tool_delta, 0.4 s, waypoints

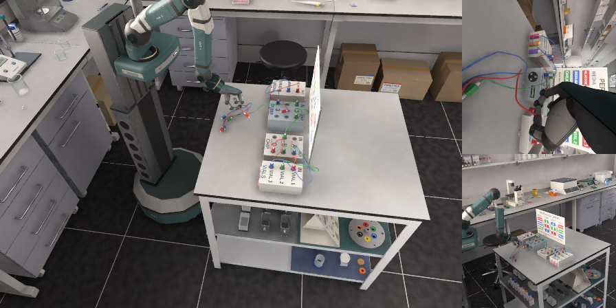R -13 1054 1175, 27 75 -61, 91 0 41, 0, tips 18 37 106, 23 48 107, 7 45 63. Base. Camera 1173, -4 76 65, 100 5 0

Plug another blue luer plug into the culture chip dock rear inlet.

R499501496501502501501t501506498i498496497m500500500 B500500499
